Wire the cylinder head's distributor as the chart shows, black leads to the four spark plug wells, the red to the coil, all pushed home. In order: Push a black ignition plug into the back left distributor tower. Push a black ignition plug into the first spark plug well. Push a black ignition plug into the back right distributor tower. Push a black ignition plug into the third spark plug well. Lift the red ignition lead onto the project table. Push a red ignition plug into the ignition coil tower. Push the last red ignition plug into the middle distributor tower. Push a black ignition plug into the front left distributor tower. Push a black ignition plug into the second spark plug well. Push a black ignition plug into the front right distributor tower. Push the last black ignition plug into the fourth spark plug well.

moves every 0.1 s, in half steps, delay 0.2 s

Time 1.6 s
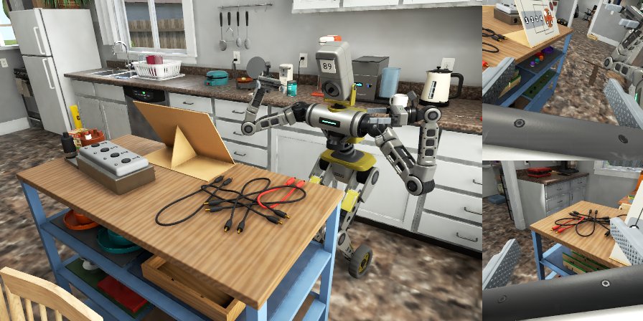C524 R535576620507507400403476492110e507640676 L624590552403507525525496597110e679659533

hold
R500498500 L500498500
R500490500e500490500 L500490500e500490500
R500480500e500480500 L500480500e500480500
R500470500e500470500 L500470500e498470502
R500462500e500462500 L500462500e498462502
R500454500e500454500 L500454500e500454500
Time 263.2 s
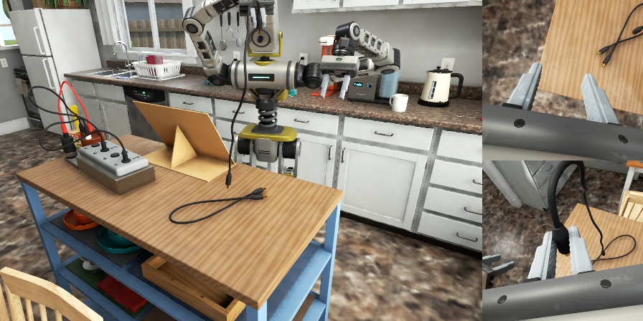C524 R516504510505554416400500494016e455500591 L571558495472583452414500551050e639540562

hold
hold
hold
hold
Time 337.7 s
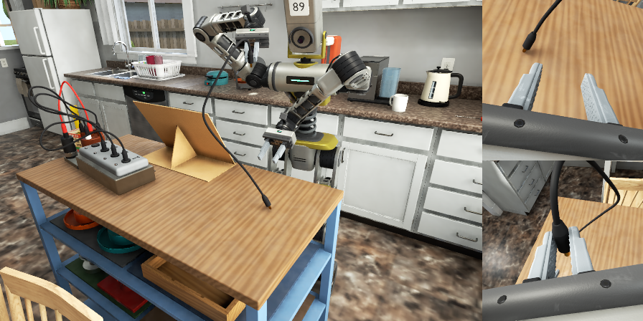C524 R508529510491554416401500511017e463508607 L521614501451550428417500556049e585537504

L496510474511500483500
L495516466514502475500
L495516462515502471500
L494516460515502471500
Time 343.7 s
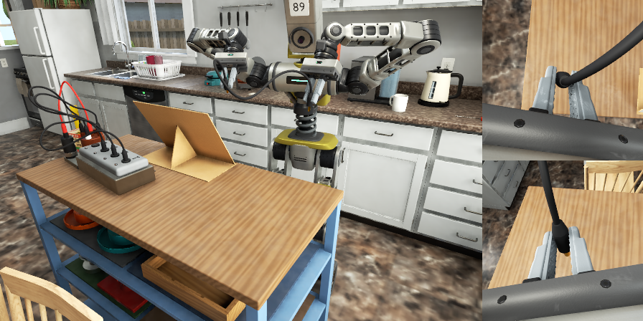C524 R489550508484561423402500520017e455519609 L553559485464583458423500564017e644517514

R502498502 L504498502 B448498542
B441498547
R502498502 B437497551
B434497554
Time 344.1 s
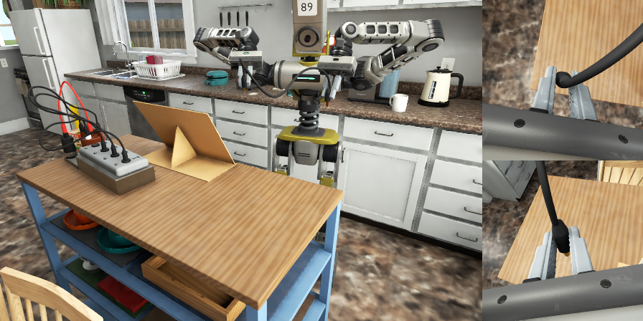C524 R506549516492561421401500510017e462519614 L572558499469583454417500556017e660517537

R500500500500500500500 B433497554
B434497553
R500500502 B437496551
B443497547
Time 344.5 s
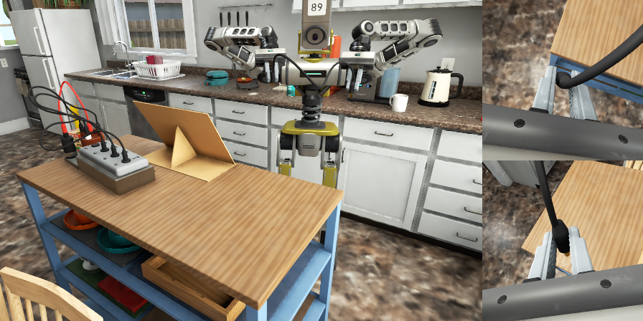C524 R531549533504561421400500495017e473518622 L599558527476583450410500543017e680517578

B450498541
B458499534
R498502496 B468499526
L498500498 B479499517
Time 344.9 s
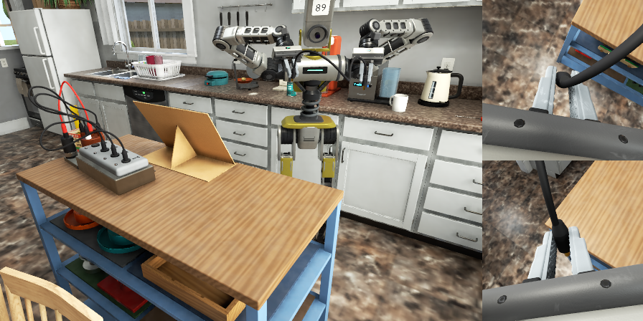C524 R551549552515561422402500481017e481518631 L619558555483583447404500529017e692517617

R496502496 B491500508
L497502494 B498500499
B501500491
B501500485
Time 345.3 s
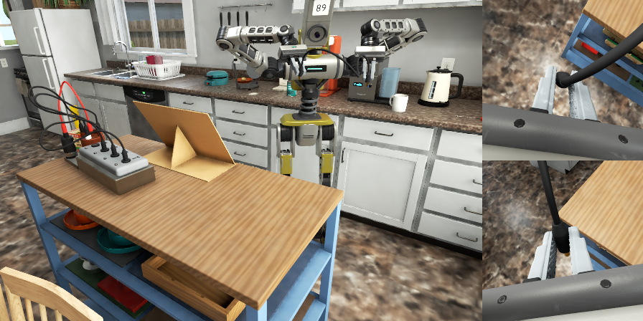C524 R557549560520561423403500475017e483519635 L625558567487583446403500524017e695517633

B500500478
L498500500 B499500471
R498500500 L498500500 B499500464
B499500458
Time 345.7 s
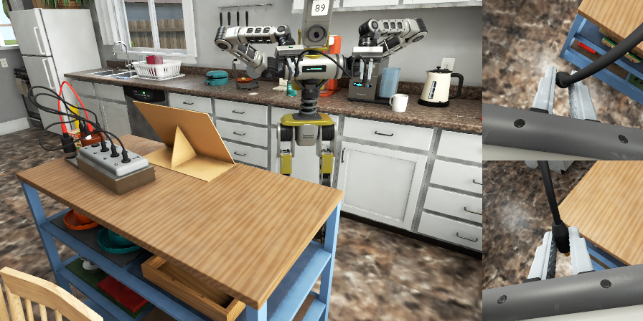C524 R552549560516561423402500479017e481519639 L620558565484583447404500528017e692517628

B500500452
B500500447
L498500500 B500500441
B500500436
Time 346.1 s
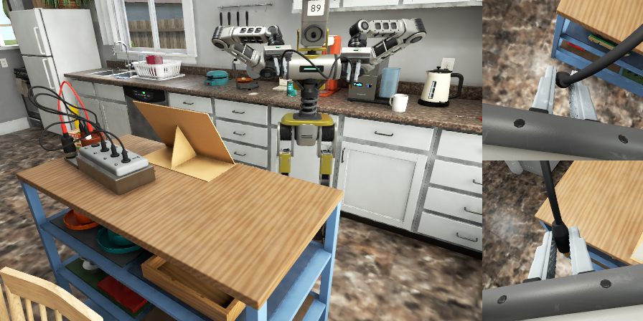C524 R537549566507561421400500491017e476519653 L605558562478583449408500539017e685517616

R498498502500502500500 B500500432
B500500428
B500500424
B500500421
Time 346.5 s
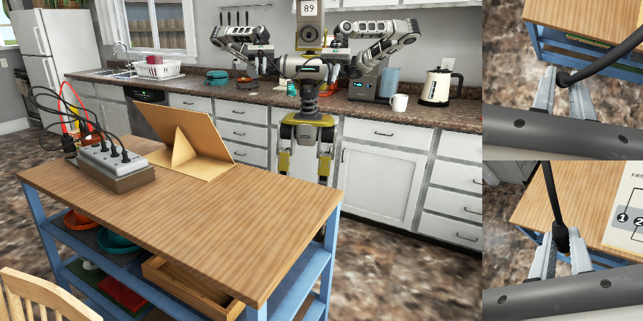C524 R516549578492561421401500510017e473519675 L582558561469583454417500556017e670517599

B500500419
B500500417
B500500415
B500500415
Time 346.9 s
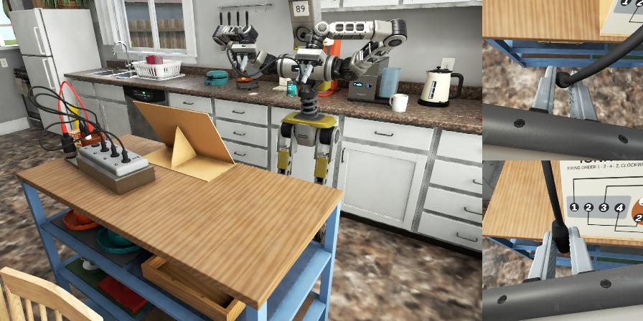C524 R494549598473561426406500534017e474519703 L554558567459583462432500574017e649517583

B500500415
B500500415
L500498500 B500500415
B500500417
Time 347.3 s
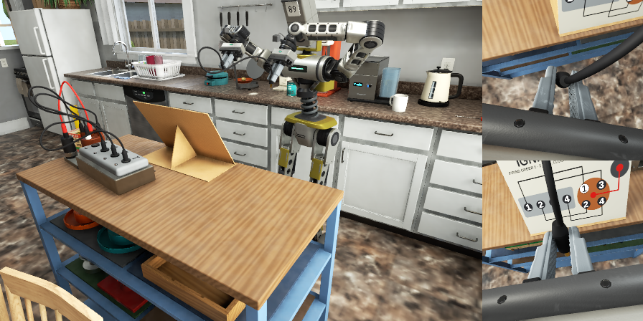C524 R476549625456561435417500556017e483519731 L526558579451583474453500588017e622517572

B500500420
R500500500 B500500423
B500500425
B500500429
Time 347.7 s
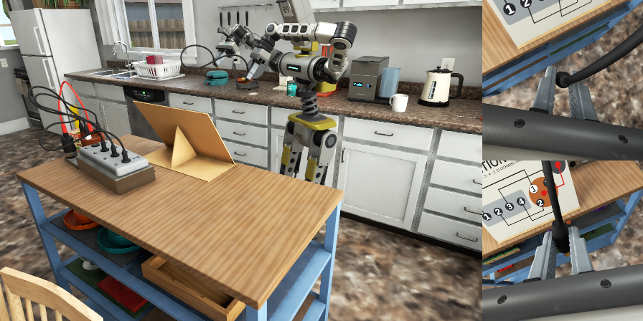C524 R465549655441561448434500575017e499519756 L503558599446583487476500597017e593517567

B500500433
B500500438
B500500443
B500500449
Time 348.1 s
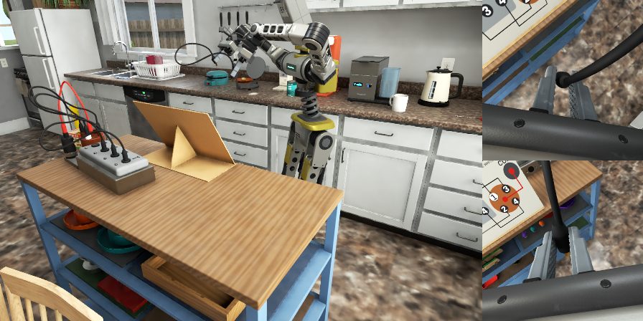C524 R462549683431561462451500587017e516519774 L487558619444583499498500600017e569517569

R500500498 B500500454
B500500460
L502500498 B500500467
B500500474
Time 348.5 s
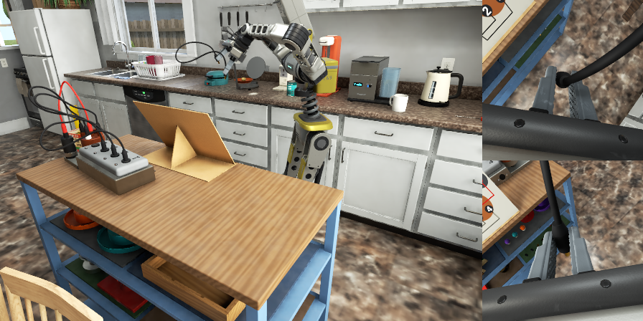C524 R464549703426561473466500594017e532519785 L478558636445583507513500599017e551517574

B500500480
R500500498 B500500487
L500500498 B500500494
R500500498500498500500 B503500500
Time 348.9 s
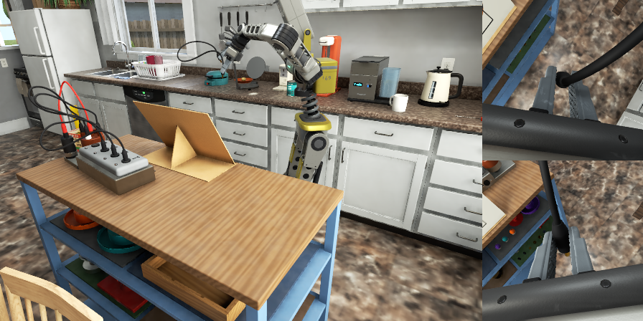C524 R466549713424561479474500596017e540519789 L475558646446583512522500598017e542517578

B511500504
B521500507
B530500510
B538501513
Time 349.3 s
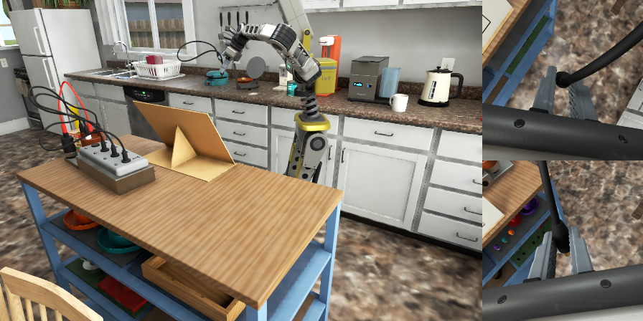C524 R465549714424561479473500596017e539519789 L474558646445583512522500597017e540517578

B546501515
B554501517
B559501520
B564501522
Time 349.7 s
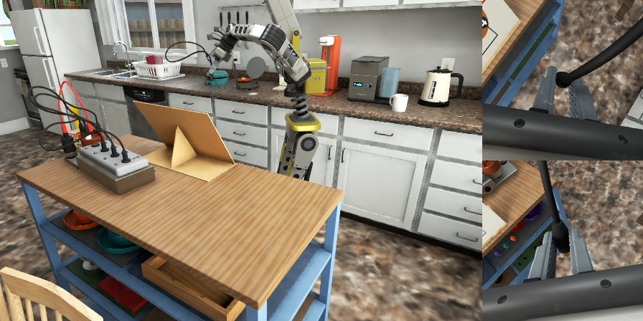C524 R448549708425561476470500595017e520519787 L459558641445583510519500598017e528517575

R500500498 B567501523
B569501523
B570502523
B570502523
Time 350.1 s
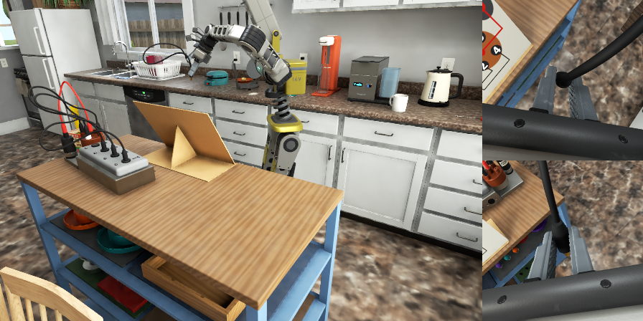C524 R420549698426561472464500593017e486519781 L435558632445583507512500599017e508517570

B568502523
B565501522
B561501521
B556501519
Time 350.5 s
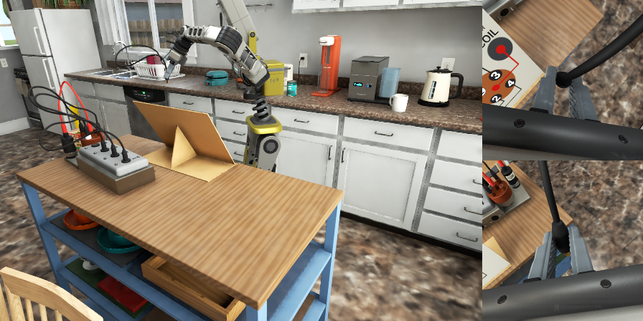C524 R389549684429562467457500591017e450519772 L408558619444583503506500600017e486517563

B550501517
B543500514
B534500512
B525500509
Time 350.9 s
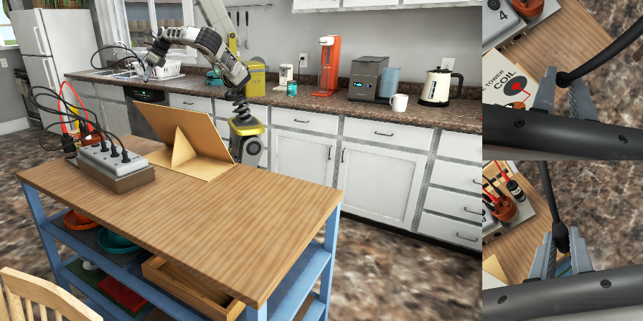C524 R364549672431562462452500588017e420519762 L388558608444583500500500600017e469517556

B516500505
B507500502
hold
hold
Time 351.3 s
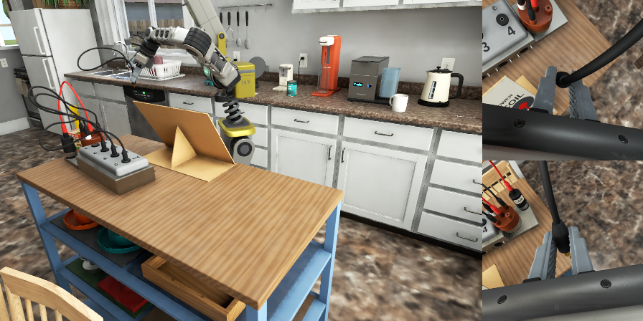C524 R353549665432562461450500587017e406519757 L378558602444583498497500600017e460517553

hold
hold
hold
hold
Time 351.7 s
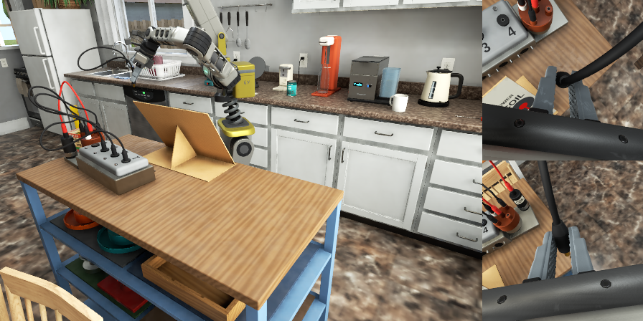C524 R353549665432561460450500586017e406519757 L379558602444583498497500600017e461517553

R497502488498496502500 L495504490500498500500
R492506475496492502500 L486508477500494498500
R482512453494486505500 L472516458502488498500
R476516436493480507500 L463522443502484498500
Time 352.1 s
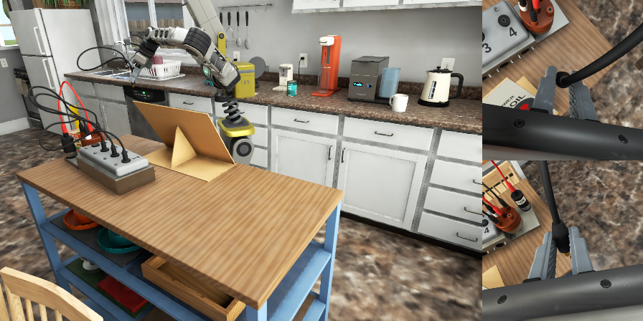C524 R353549663432560459448500585017e406519757 L378559601445583498496500600017e460517553

R471522418491474507500 L453528428502480496500
R468524407489470509500e458518454 L447530418502478496500
R465524401487468509500e457520448 L444532415501476494500
R465522403487468509500e459526443 L446532414500476496500
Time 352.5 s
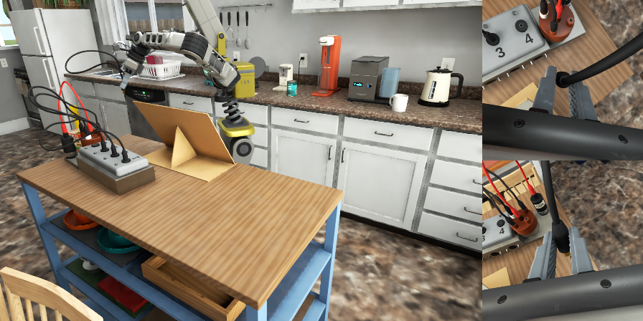C524 R347553649437555445435502576017e399521750 L369564587448585492483499599017e458520551

R465520403487468509500e461530441 L446534416500476496500
R467518403487468511500e462532435 L447534418502476496500
R467514403487470509500e466530429 L449540428502480496500
R468514407487472509500 L453550442500484498500
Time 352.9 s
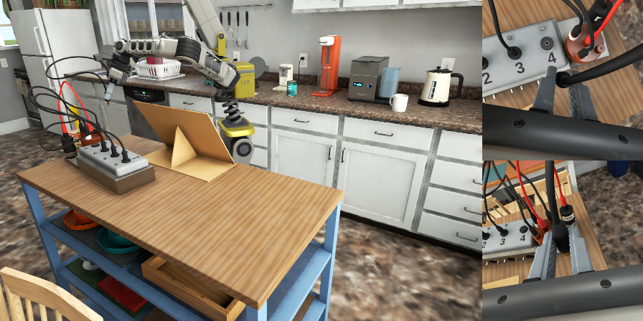C524 R340558627449546427419504559017e390526738 L358571569454587484466499594017e452524552

R468520412489476509500 L456562458500490500500
R471534422491480507500 L459570469500494500500
R476552432492484505500 L462574479500496500500
R481570441492486505500 L464574483500496500500
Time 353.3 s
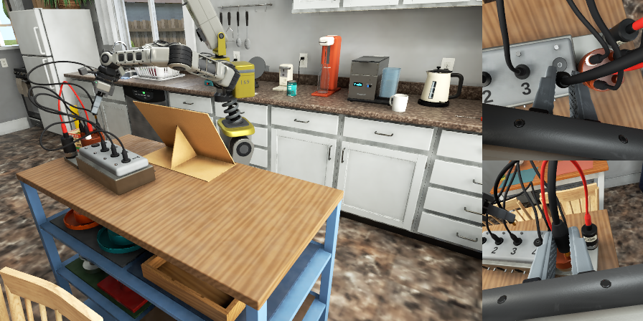C524 R334563608462537415409503541017e384535723 L348583557458588480456499590017e443530555

R485578447494488505500 L469568485500496500500
R488582453494488505500 L475558486
R490580457496488504500 L481540490500498500500
R491574463496490504500 L487526493
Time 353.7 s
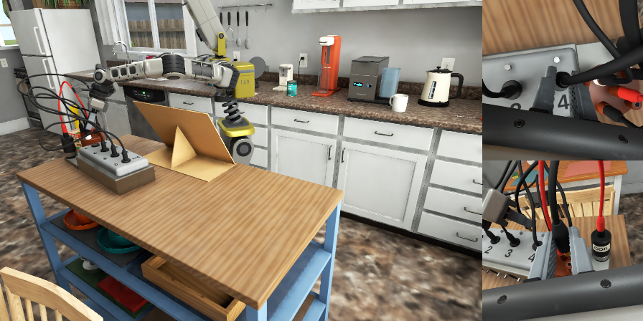C524 R330578595471532410405502532017e380556710 L341598553459589479453500588017e435539557

R493560470496492504500 L494512497
R496550478496492502500
R499534484
R499522490498498502500
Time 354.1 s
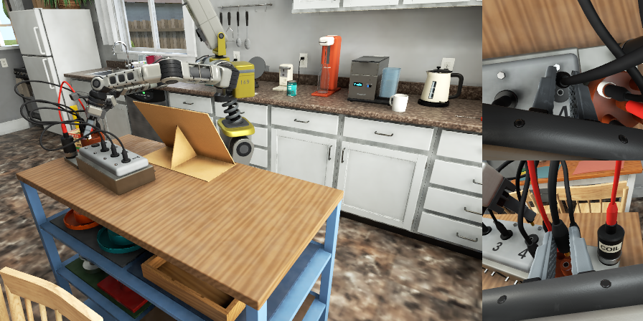C524 R328592588477529407403501525017e383574698 L338603552459589479453500588017e432543559

R500510496
hold
R500498500500498500500
hold
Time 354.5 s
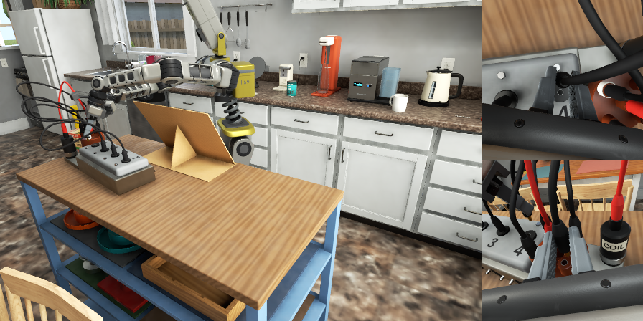C524 R328597586478528406403500523017e386579693 L338603552459589478453500588017e432543559

hold
hold
hold
hold
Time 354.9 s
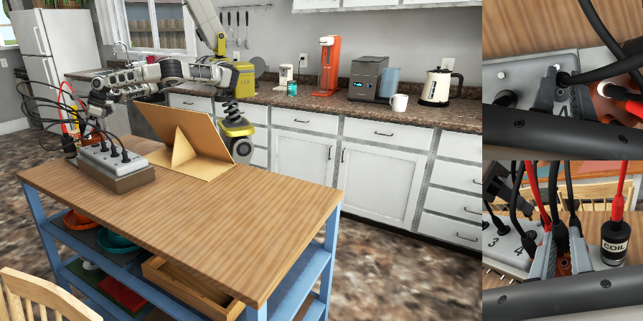C524 R328596586479528406402500522017e386579693 L338603552459589478453500588017e432543559

hold
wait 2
R508506499 L509506509
R516512499 L516512519e510488495
R512510499 L520514520
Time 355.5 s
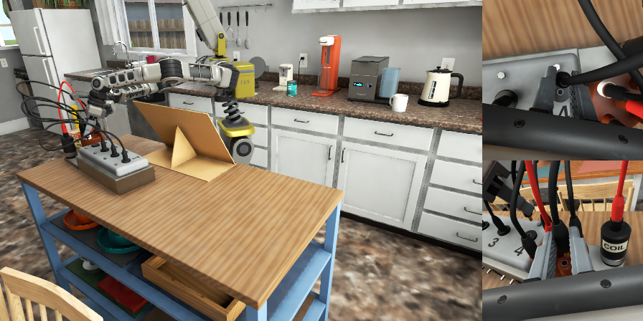C524 R329597586479528406402500522017e386579693 L339604552459589479453500588017e432543559

L520514518
R500506500 L513514511
R500512500 L504514504
R500514500 L500516502
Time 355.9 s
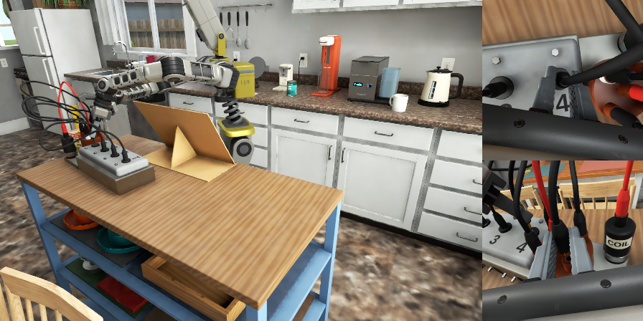C524 R330598586479528406402500522017e386580695 L343606556459589478453500588017e434541558

R500516500 L498516500
R500518500 L500518500
R500520500 L500520500
R498526502504500498500 L500524500500500498500
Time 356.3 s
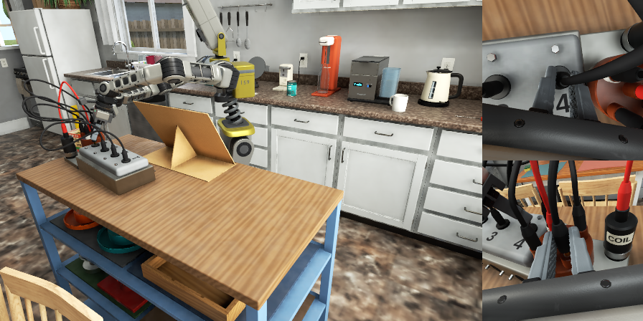C524 R330601586479527406402500522017e387582694 L343609556459589478453500588017e434542557

R498530502 L502526498500500496500
R496532502506500497500 L502528496501500494500
R494540503508500495500 L504534496
R492544503 L504538496501500492500
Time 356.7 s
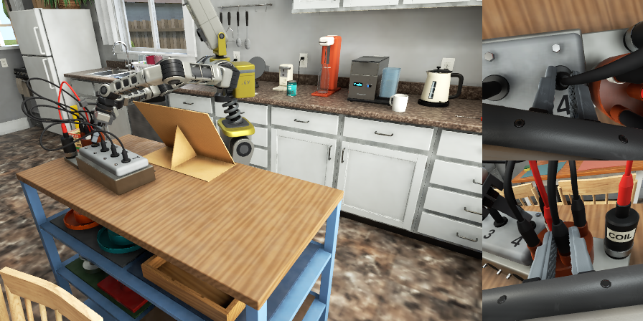C524 R330603585479527406402500522017e388583692 L343611556459589478453500588017e433543558

R492540505508500497500 L503536494
R492540505510500497500
R492538505 L504530496
R494524505508500497500 L502520496502500496500
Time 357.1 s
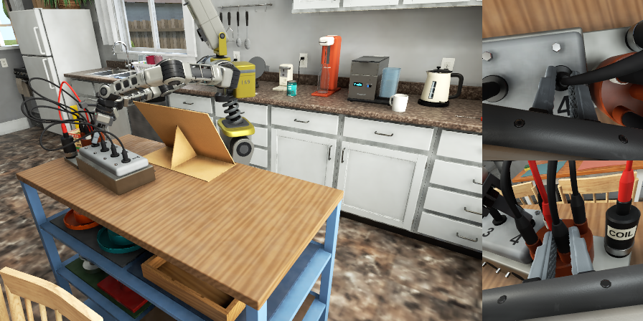C524 R330605585479527406402500522017e389584690 L343613556460589478453500588017e432544558

R496512502504500500500 L502510498500500498500
R498502502 L500502500500500500500
R500494502502502500500 L498496502
L498496502500500500500
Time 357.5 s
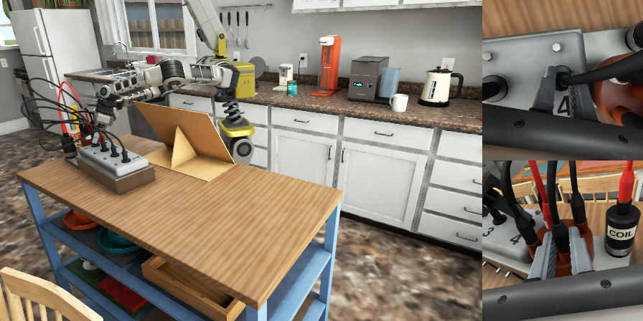C524 R330605585479528406402501522017e388584691 L343613556459589478453500588017e433544557

R502492502500500502500
hold
hold
R502496502500500500510 L500498500500500502510
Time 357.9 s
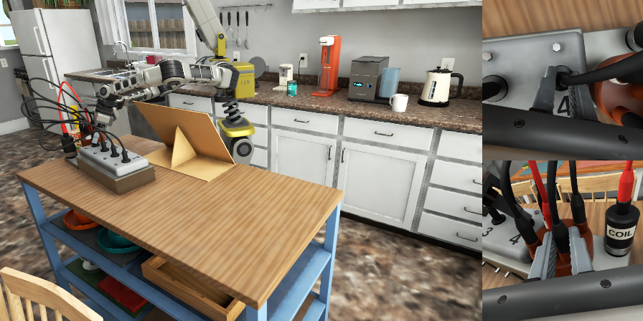C524 R330605585478528407403500522017e387584693 L343613556460589478453500588017e433544557

R502498502500500500508 L500498502500500500508
R501498510 L504490504
R502494520 L508482505
R507480534502502500500 L519462506
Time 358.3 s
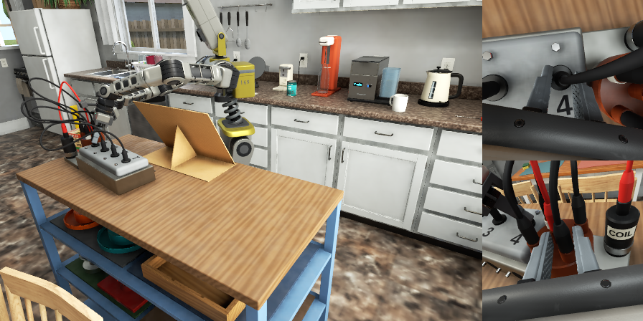C524 R331604586478528407403500522025e387583693 L343612557460589478453500588025e433544558

R512464543502504500500 L527444514
R512442547502506498500 L534426517
R512424541502508498500 L536418521e535450491
R509410537504510496500 L540410521
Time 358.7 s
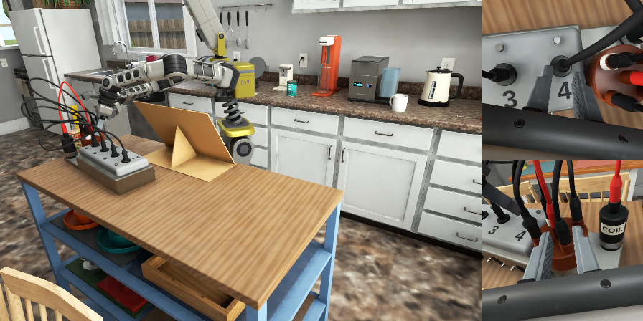C524 R332599593476530407403500525025e383580704 L347603559460589478453500588025e437539556

R509406535506512495500 L544408522
R507404536506512495500e505364530 L544406522
R507404536503512494500 L542408524
R509406537503514494500 L541416532500504500500
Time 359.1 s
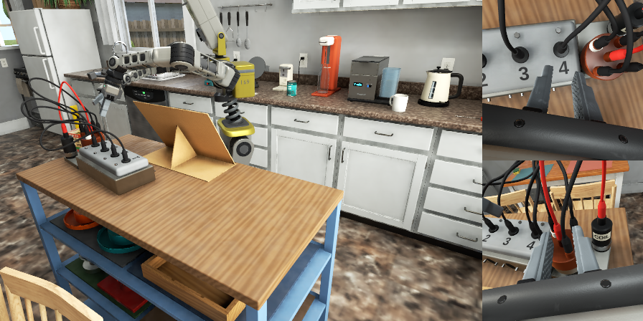C524 R334580601470533411405500532025e379557716 L356583563460589478453500588025e445529553

R512414543506516495503 L542428544498510502503
R517430555509520493500 L541448559498520504500
R522450570509524491500e542424548 L539466575499528506500e530480497
R528468588511528491500e540448565 L538476587499534508500
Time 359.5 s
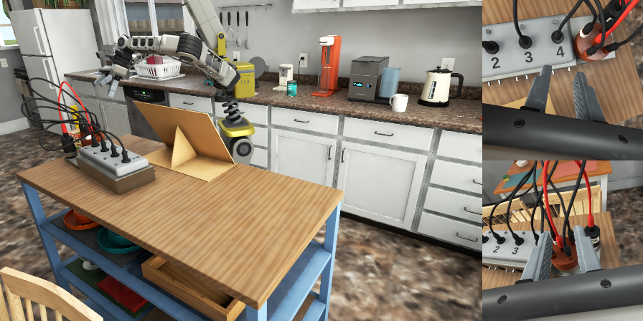C524 R336561611461537416410502543028e385531721 L365566572457588480457500590028e453522553

R531482598511532491500e542460569 L538478591497534508500
R533486599511532489500e544466566 L538480587497534508500
R533486599513532489503e546472562 L535482579499532506503
R533488601513532489500e549474560 L525488560501524506500
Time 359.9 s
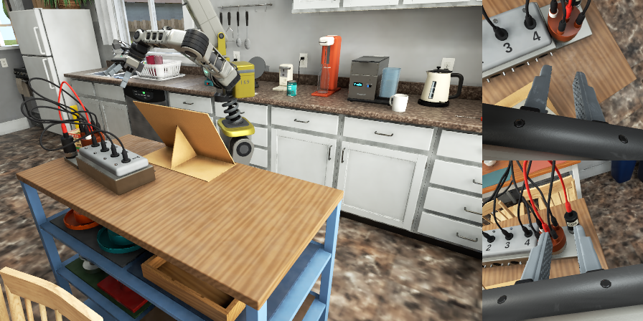C524 R343554632445547431423504563028e396516738 L374560592447584491484500599028e460518553

R535488601513532489500 L518494541500516504500
R533488597513532489500 L510496519
R530490590513530489500e530504548 L503498506
R524492568509522491500e519510536
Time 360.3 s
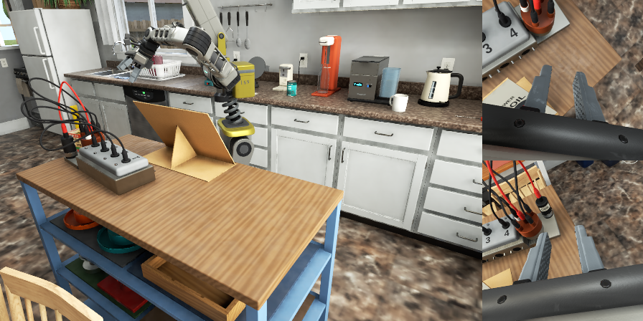C524 R349551652436556447438502578031e404512748 L378558602444583498496500600028e461517553

R516496545506514495500
R508498521504508498500
hold
hold
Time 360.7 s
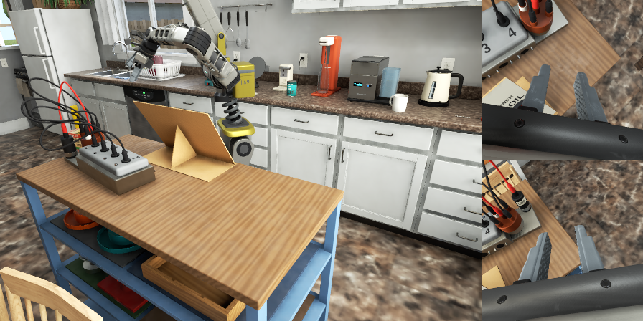C524 R353549665431561460450500586031e410513756 L378558602444583498496500600031e461517553

hold
hold
hold
R500500500
